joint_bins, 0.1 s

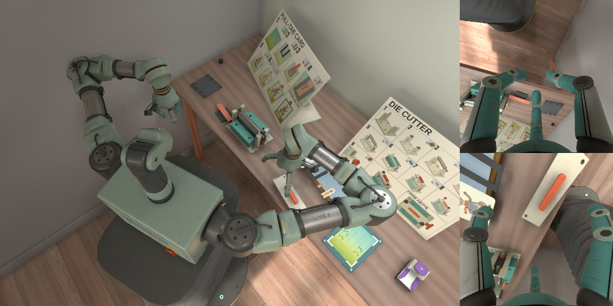R joints 93 53 -92 129 -123 108 72, 385 -228 121, -1 0 -100, -85 52 0, 142, tips 0 -82 147, 79 45 142, -81 42 141. L joints 95 59 -76 134 -120 126 150, 347 255 200, 0 0 -100, -45 89 0, 38, tips 0 27 147, 23 -13 147, -24 -14 146. Torso joints 328. Base. Camera -119 -293 1110, 42 25 -87, 50 -87 -1

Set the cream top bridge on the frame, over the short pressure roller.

126 136 127 132 126 126 126 255 128 128 128 128 128 128 128 128 128 128 128 128 128 128 128 128 69 128 128 128 128 128 128 128 128 128 128 128 128 128
